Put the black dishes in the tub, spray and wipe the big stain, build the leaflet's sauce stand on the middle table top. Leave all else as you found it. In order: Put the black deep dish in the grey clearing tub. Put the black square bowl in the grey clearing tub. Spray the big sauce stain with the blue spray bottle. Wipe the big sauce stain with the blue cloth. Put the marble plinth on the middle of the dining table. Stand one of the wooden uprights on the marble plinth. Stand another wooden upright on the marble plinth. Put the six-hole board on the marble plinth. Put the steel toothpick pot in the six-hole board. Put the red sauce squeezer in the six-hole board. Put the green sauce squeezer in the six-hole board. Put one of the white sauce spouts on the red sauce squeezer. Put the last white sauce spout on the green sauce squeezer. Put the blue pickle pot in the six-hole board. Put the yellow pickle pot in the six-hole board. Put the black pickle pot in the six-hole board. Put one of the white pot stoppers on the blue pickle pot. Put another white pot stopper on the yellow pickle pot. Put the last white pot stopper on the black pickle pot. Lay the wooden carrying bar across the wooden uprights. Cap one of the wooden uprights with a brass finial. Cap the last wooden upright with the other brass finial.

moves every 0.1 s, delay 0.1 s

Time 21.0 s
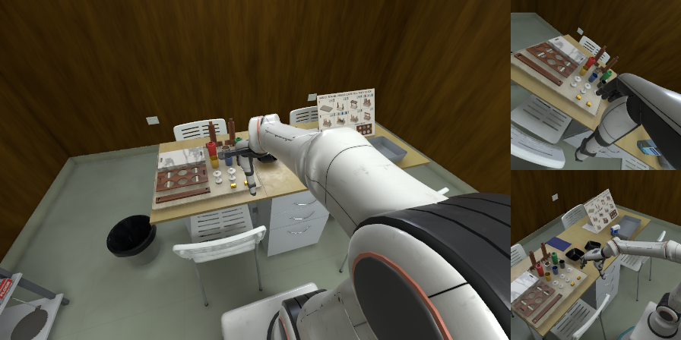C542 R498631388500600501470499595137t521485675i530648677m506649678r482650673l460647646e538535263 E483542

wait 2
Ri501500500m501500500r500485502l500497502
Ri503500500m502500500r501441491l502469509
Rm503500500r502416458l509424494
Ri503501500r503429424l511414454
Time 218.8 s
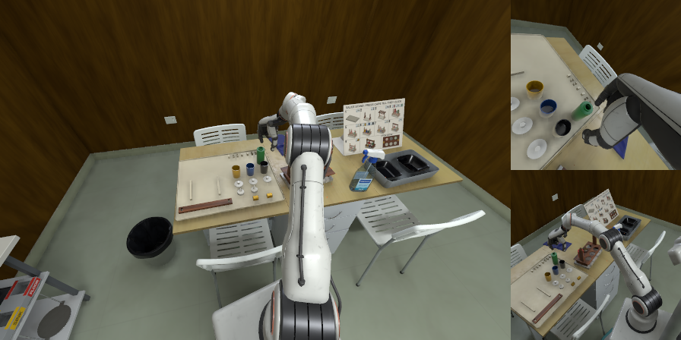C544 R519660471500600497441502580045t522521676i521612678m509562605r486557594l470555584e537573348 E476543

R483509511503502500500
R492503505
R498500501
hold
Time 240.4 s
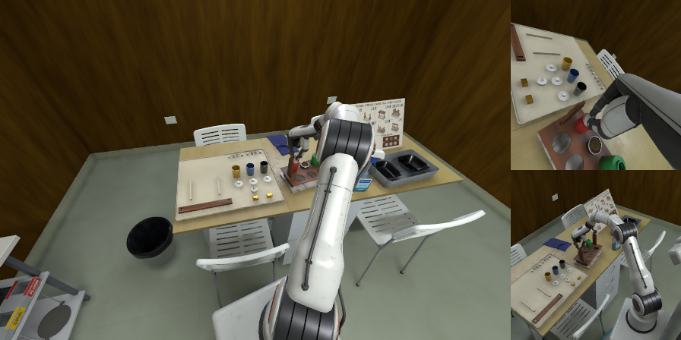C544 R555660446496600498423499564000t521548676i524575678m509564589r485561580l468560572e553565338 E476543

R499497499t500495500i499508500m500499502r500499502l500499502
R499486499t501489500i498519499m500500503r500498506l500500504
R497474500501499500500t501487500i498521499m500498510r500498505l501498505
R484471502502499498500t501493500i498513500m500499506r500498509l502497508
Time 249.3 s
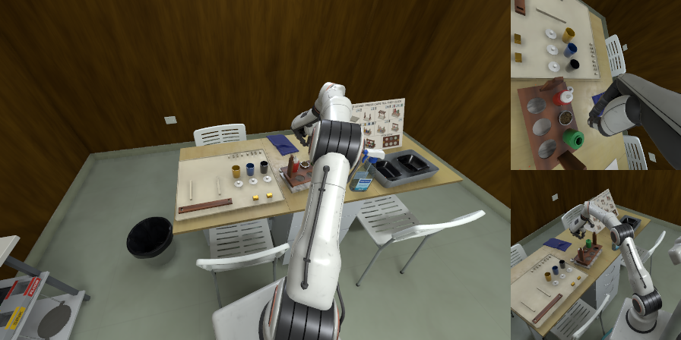C544 R568650459531594510419521554000t520553676i525570678m509562600r485558588l470556580e549567340 E476543

R487503500502517500500t500482500i497528501m500500505r500499504l501499503
R486502501503518499500t500488500i498514499r500500503l500500503
R487502502503518499500t500496500r500500502l500500502
R488502502503518499500t501500500
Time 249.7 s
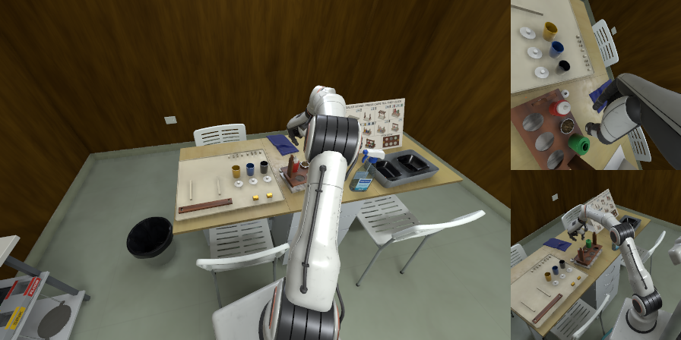C544 R563651459533594504435520573023t520536676i522599680m509562605r486557593l470555584e545562337 E476543

R490502502503518499500
R490502502503518500500
R491502502503518500500t500501501
R492503503503518499500
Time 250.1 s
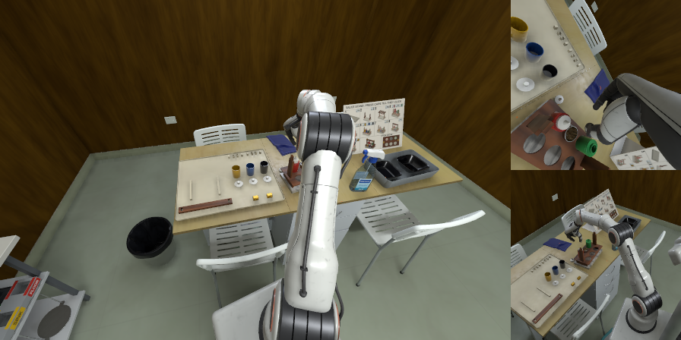C544 R558653460533594498458517589023t521536676i522598679m509562605r486557594l470555585e540559336 E476543

R491504503503518499500t500501500
R492505503503518499500
R493506502503517499500
R493507502502518499500
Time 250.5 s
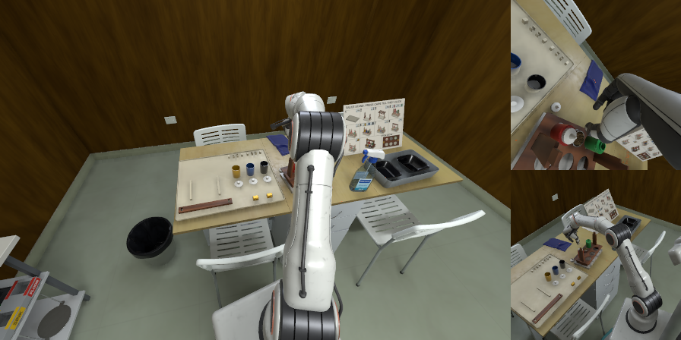C544 R555655462532595493484513598022t521537676i522598679m509562605r486557594l470555585e536559336 E476543

R492509501502518499500
R493510501503518499500
R493511500503518499500
R494513500503518499500
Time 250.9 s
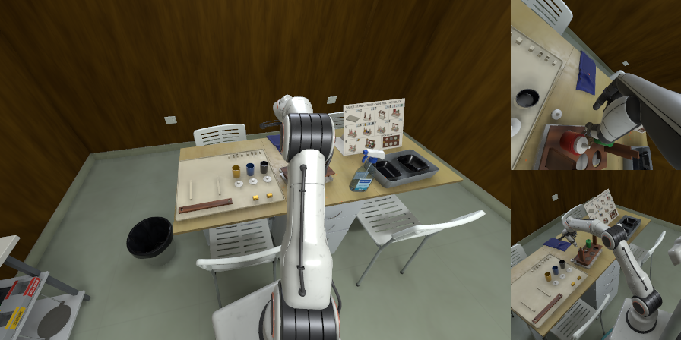C544 R552659463529595488512509599022t521537676i522598679m509562605r486557594l470555585e532562339 E476543

R493515500503518499500
R493516499503518499500
R492518497502518499500t500501500
R492520496502518499500
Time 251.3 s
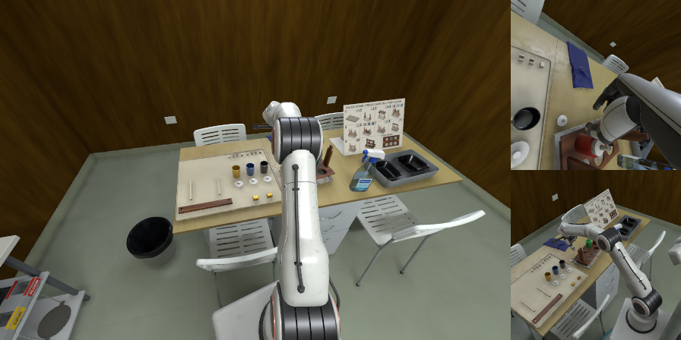C544 R549666463525596484539505592022t521537676i522598679m509562605r486557594l470555585e528566343 E476543

R492521496503518499500
R492522496503518499500
R492522495502516500500
R493519495502513500500
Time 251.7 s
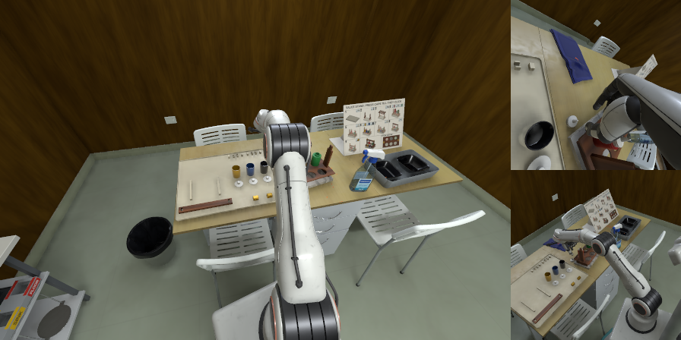C544 R545675461520596482563501578021t521538676i522598679m509562605r486557594l470555585e524573348 E476543

R496512496501509499500
R497506498500505499500
hold
R500500499500500500500
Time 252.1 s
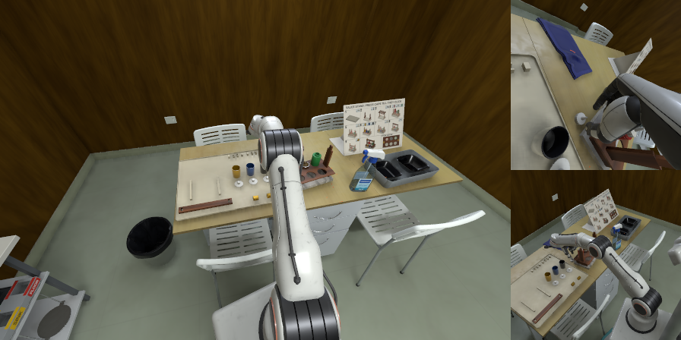C544 R543682460518597481574499567021t521538676i522598679m509562605r486557594l470555585e521579351 E476543

hold
hold
R501505499t500502500i500498500
R501512499t500503500i500496500
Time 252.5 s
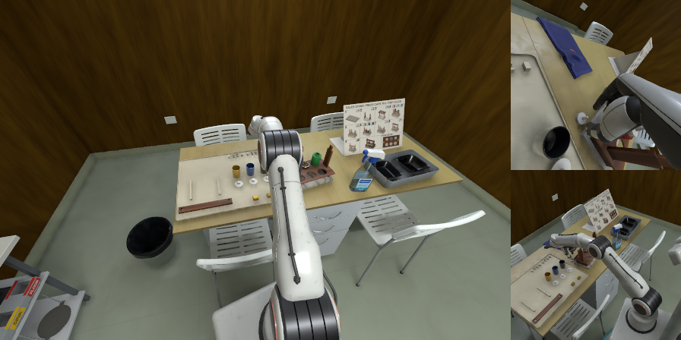C544 R543682460518597481574499567021t521538676i522598679m509562605r486557594l470555585e521579351 E476543

R501516499t500503500
R501515500t500503500i500496500
R501512500t500503500i500496500
R500508499t500503500i500496500
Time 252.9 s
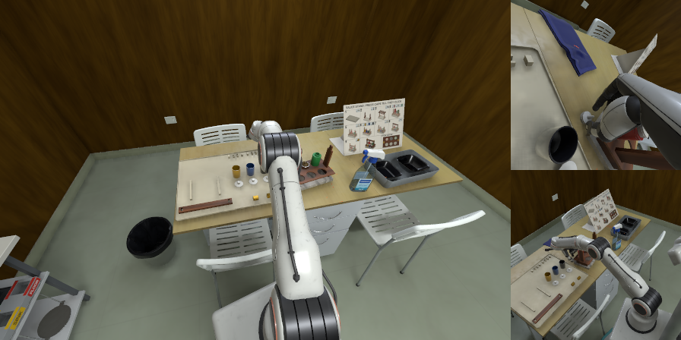C544 R543689460518597481574500567015t522542676i522594679m509562605r486557594l470555585e521582353 E476543

R500504499i500495500
Rt499503501i500495500
Ri500495500
Rt500504500i501495500
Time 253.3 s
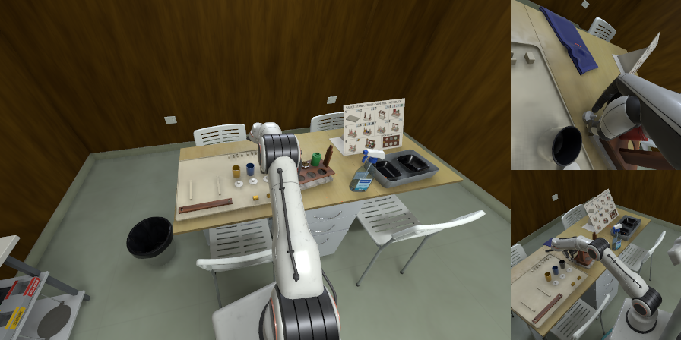C544 R543691460518597481574500567009t521545677i522588679m509562605r486557594l470555585e521583353 E476543

Rt500506500i500495500
Rt500506500i500495500
Rt500505500i500495500
Rt500506500i501494500
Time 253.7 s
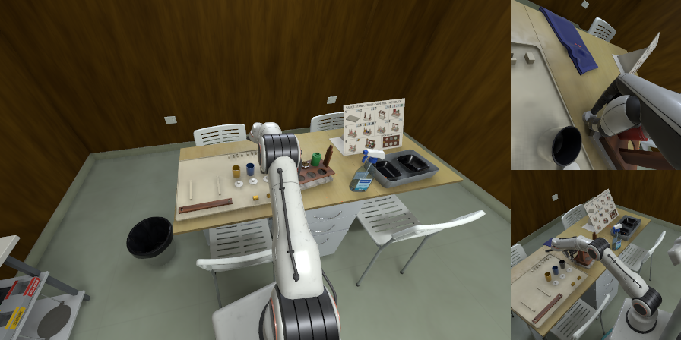C544 R543691460518597481574499567000t521551677i522582679m509562605r486557594l470555585e521583353 E476543

Rt500502499i501496499
Rt501511496i502488495m500500498r500500498l500501498
Rt502521492i503479491m500500495r500500496l501500496
Rt503529489i505473488r500500496l501501496
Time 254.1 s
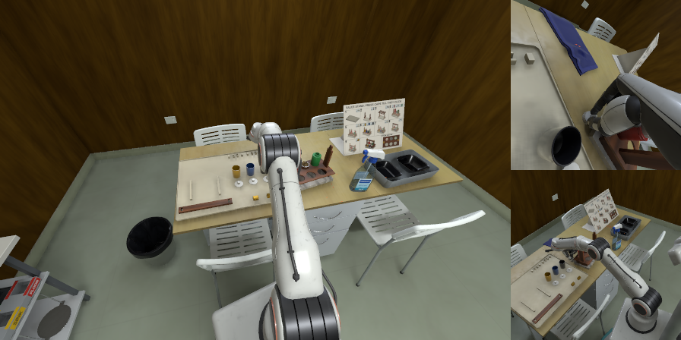C544 R543691460518597481574499567000t521552677i523579679m509562604r486557593l470556584e521583353 E476543

Rm500500495r500500496l501501496
Rt504527490i504472488m500500496r500500496l501501496
Ri497475489m500500496r500500496
Rm500500496r500501496l500501497
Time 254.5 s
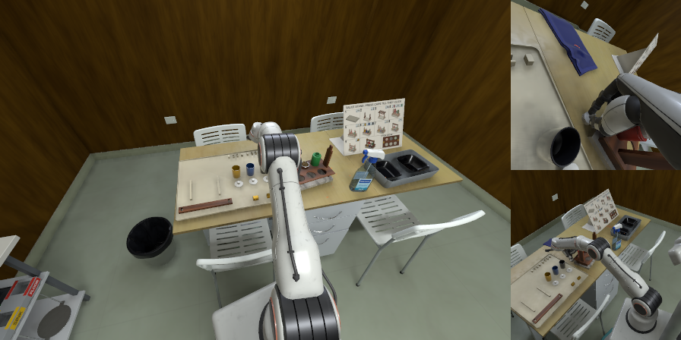C544 R543690461518597482574499567000t515554676i525575677m509562598r486557587l470557579e521583353 E476543

Rt509527490i504477490m500500496r500501496l500501497
Rm500500496r499501496l500501497
Rt508522491m500500496r499501496l500501497
Rm500501497l500501497
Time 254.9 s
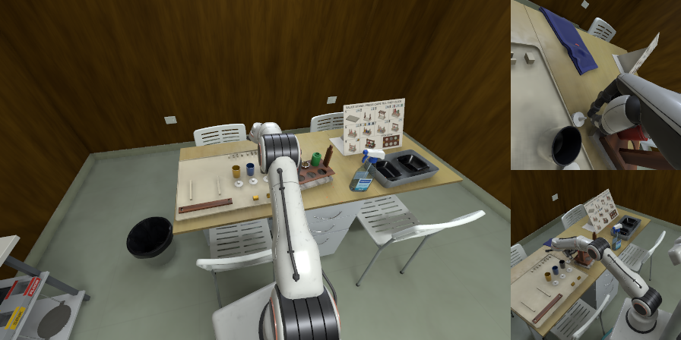C544 R543691460518597481574499567000t517562674i531568675m509562593r486558583l470558575e521583353 E476543

Ri496484492m500501498
R500490499501499501500t506511495i495489494m500500501r500501501l500500501
R499481499501498502500t505493501i493506500m500499508r500500505l502497504
R496479498503495504500t505478503i492522502m500501511r500499511l501498506
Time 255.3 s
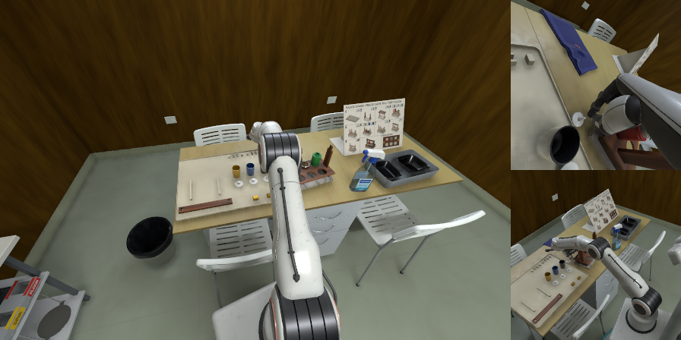C544 R543689460517597482573500568000t515561673i528569675m509563591r486559581l469559574e522582353 E476543

R493487498506492507500t507477503i496526503m500501511l501498510
R492491498507490508500i496521502m500500508
R492493497507489509500i498509501r500500503l500499505
R493495497507490508500r500500502
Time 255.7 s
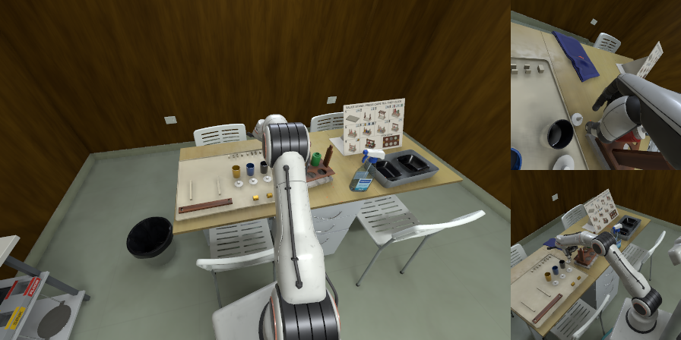C544 R540683461510599492564500577019t521538676i522594678m509562604r486557592l470556584e524572347 E476543

R494495497506492507500
R495496498504494506500r500500501
R498497499503497504500
hold
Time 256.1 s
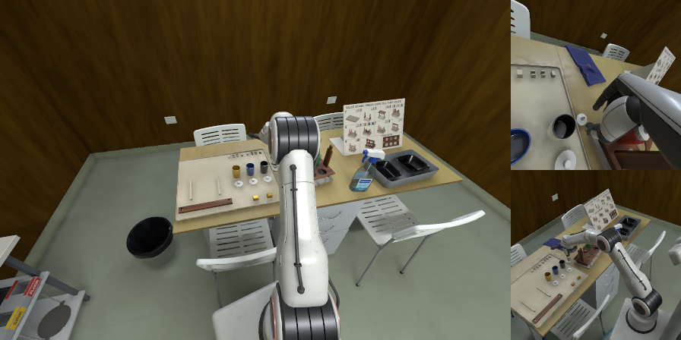C544 R537682460501600500554500584021t521537676i522596678m509562605r486557593l470555585e527565342 E476543

hold
hold
hold
R496509501t500501500i500498500
R494519502t500504500i500495500
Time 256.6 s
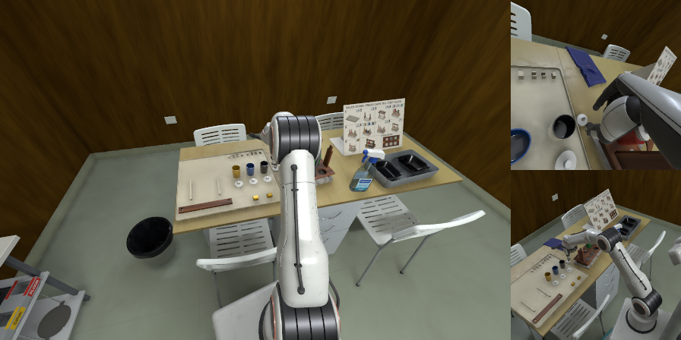C544 R537682461500600501554500584021t521537676i522596678m509562605r486557594l470555585e527564341 E476543

R495522501i500495500
R499516500t500504500i500495500
R500508499t500503500i500495500
Rt500503500i500495500
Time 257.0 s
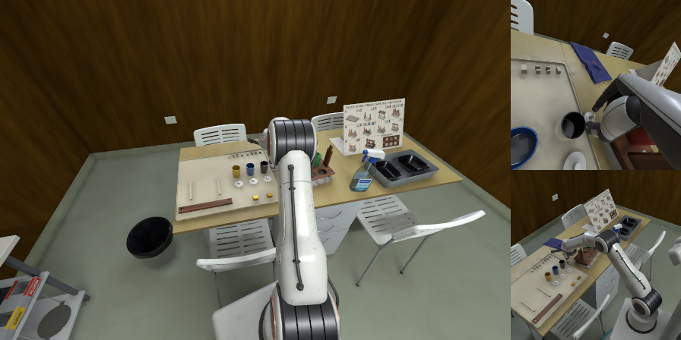C544 R535690462500600500554500584014t521541676i522590678m509562605r486557594l470555585e526568345 E476543

Rt500504500i500494500
R501504499i500494500
Rt501505500i501494500
Ri501494500
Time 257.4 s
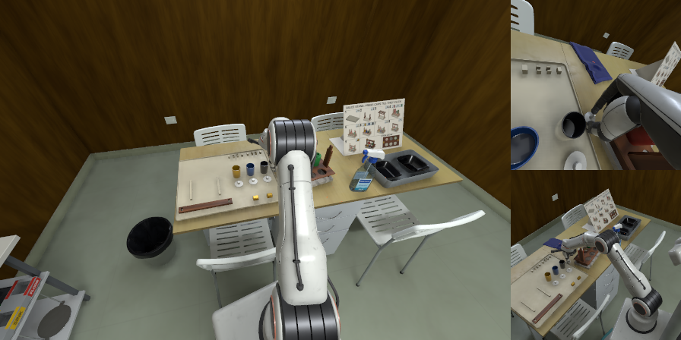C544 R535690462499600500554500584010t520542677i522583679m509562605r486557594l470555585e526568345 E476543

Rt501506500i501494500
Rt501507500i501494500
Rt501508499i501495499
Rt501509499
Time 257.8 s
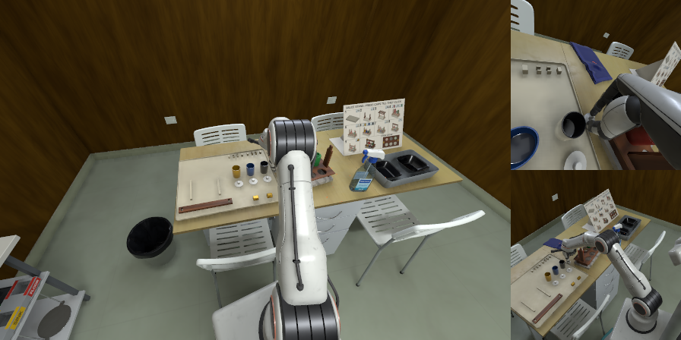C544 R534690462499600500554500584004t520544678i523576679m509562605r486557594l470555585e526568345 E476543

Rt501509499i500498500
hold
Rt501508499
Rt501506499i501497499
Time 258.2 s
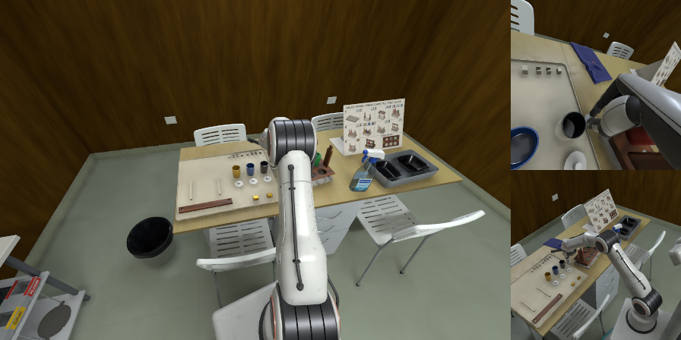C544 R535690462499600500554500584000t521549677i524574679m509562605r486557594l470555585e526568345 E476543

Rt501508497i502490496m500500497r500500497l501501498
Rt501513496i502485495m500499495r500500496l501501496
R500499498t501514495i502484494r500500496
R501487498t501512496i501490496m500500495r500500496l501501496
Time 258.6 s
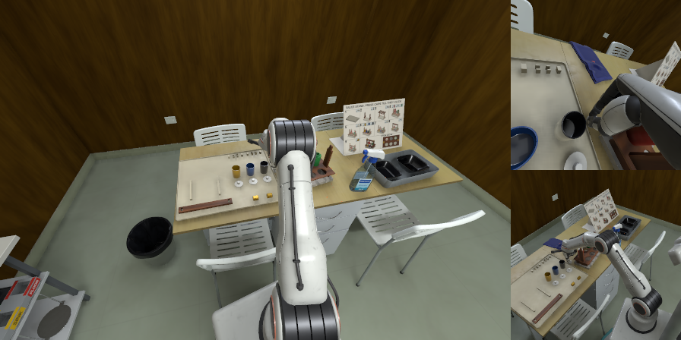C544 R535691461500600500554500584000t521554676i524569677m509562602r486557590l470556582e526569345 E476543

R504474499500499500500t501511497i501492497m500500495r500500496l501501496
R515465500499498501500t502512497i502491497r500501496
R526464500497497501500t502512496i502489496m500500496r500501496l500501497
R534465501496497502500t502512496m500500496r500501496l500501497
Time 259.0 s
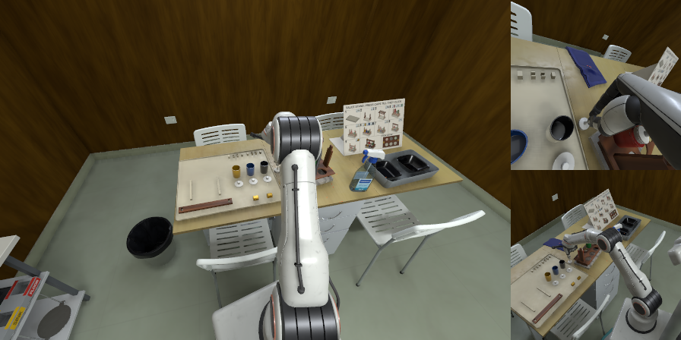C544 R539680461500600499553501585000t521554676i524570678m509561596r486558586l470557577e528565342 E476543

R537468501496496502500t502513496m500500496r499501496l500501497
R539470502496496502500m500501496r499501497l500501497
R540472502496496502500t501510497i501492497m500501496r499501496l500501497
R543475502496495502500t500502499i500501500m500501497r500501497l500501497
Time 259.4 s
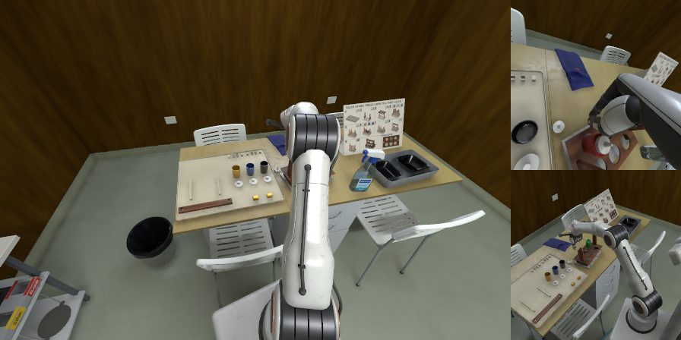C544 R555666462497600493548507588000t521554676i524570677m509562591r486559581l469559574e536562339 E476543

R544477501496494502500t500501499m500501500r500502500l500500501
R544478500495494503500m500500504r500501503l501499503
R543478500495493503500m500500505r500500505l501498504
R542479498494492503500m500499505r500499504l501498503
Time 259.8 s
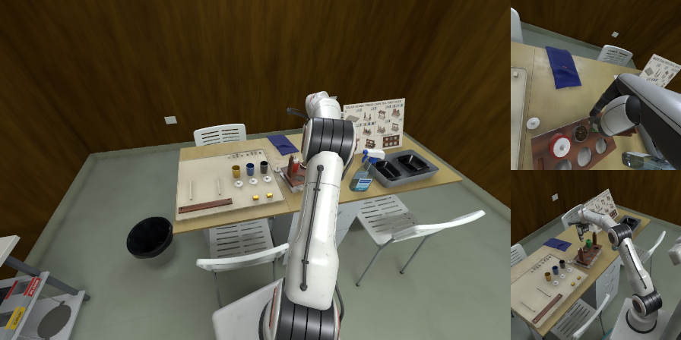C544 R574656463494599486539516591000t521554676i524572678m509563592r486560582l469559574e545565341 E476543

R536483496494492503500l500499502
R523497496496494502500t501502500m500500502r500500502
R508511497r500500501l501500501
R500511498m500500501
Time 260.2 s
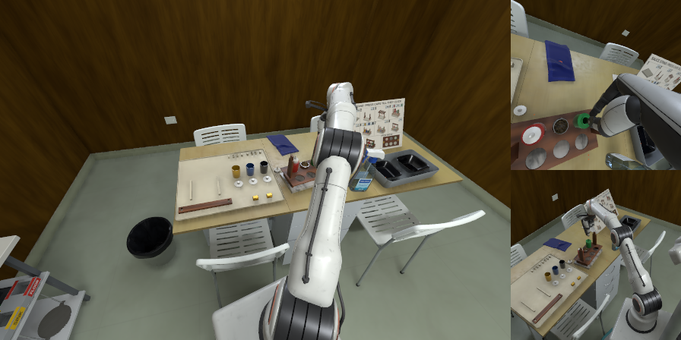C544 R587653461492597478529523593000t521553676i524572678m509562596r486559585l469557577e554575345 E476543

Rt501503499i500498499
hold
hold
hold
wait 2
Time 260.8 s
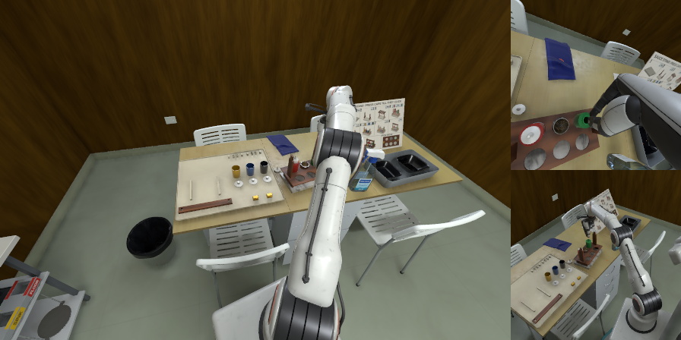C544 R587655461493597478529523593000t521554676i524572677m509562596r486559586l470557577e554575345 E476543

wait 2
R499499498499500500500
hold
R499499499500500500500
hold
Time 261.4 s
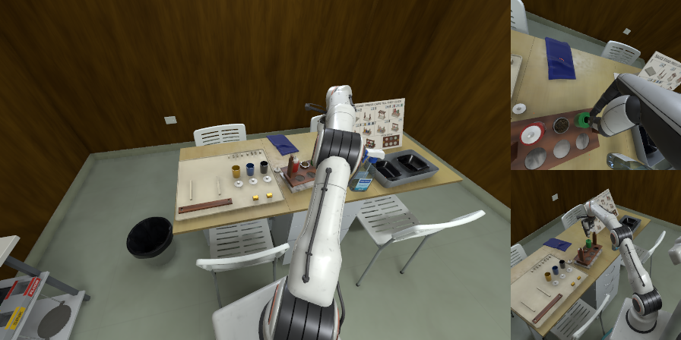C544 R587655461493597477529524592000t521554676i524572677m509562596r486559586l470557577e554576346 E476543

R493502499502500499500t500501500i500499500m500500501r500500501l501500501
R481510500504500498500t500496500i499507501m500500503r500500503l500499502
R467516503506500496500t500490501i498515501m500502505r500497505l500499506
R458518506509500494500t501489501i498517500m500502505r500497505l500499506
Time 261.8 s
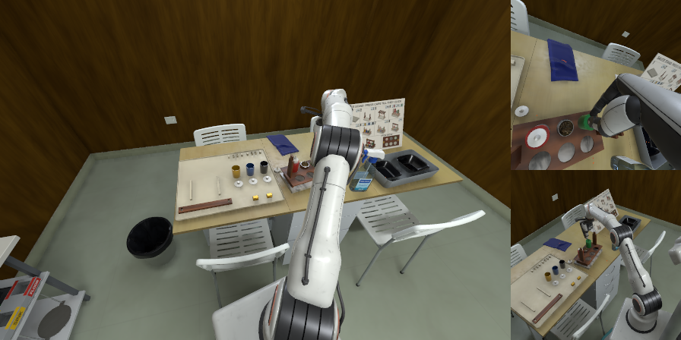C544 R582658462494598481530520593000t521552676i523575678m509562598r486559587l470556579e552572344 E476543

R452519505510500494500t500492501m500500503r500498504l501499504
R449519501509500494500m500500502r500500503l501500502
R450520497507500495500t500499500m500499502
R451523492505500497500r499501501
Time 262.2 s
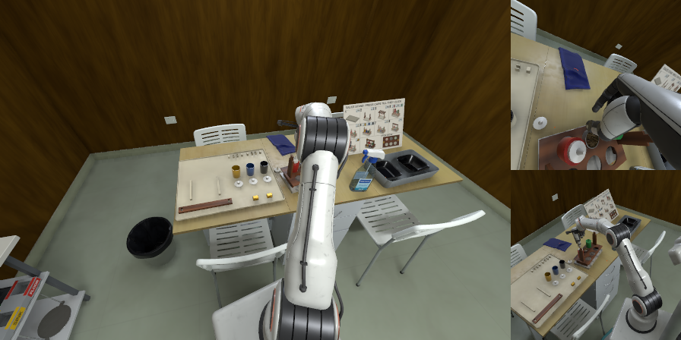C544 R562667464503600494531505595013t521543677i522590678m509563603r486556593l470555584e541564340 E476543

R455525489503501498500
R458525488m500499501
R465522489501500499500
R475517492
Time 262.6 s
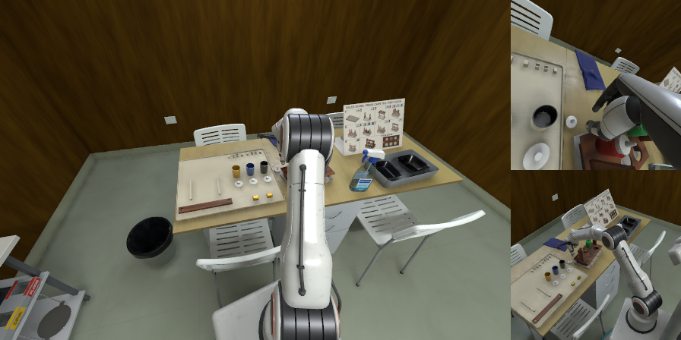C544 R543678460506600498532500595012t521543677i522590678m509562605r486557593l470556585e532562339 E476543

R485510495
hold
hold
hold
